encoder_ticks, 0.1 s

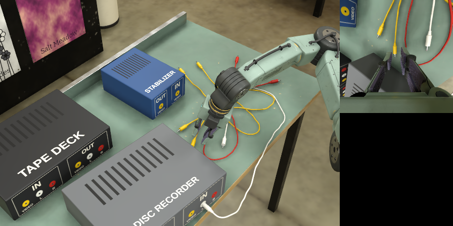R joints 69 98 -77 134 87 -87 -33, 645 -10 61, 34 -2 -94, -93 -16 -33, 22. Torso joints 603. Base. Camera 322 845 1038, 32 -64 -70, -90 -44 -1
2831,3166,1173,3568,3033,1061,1672,22,603,0,0,2048

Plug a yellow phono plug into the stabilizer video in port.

2793,3169,1147,3470,3111,1035,1615,24,604,0,0,2048
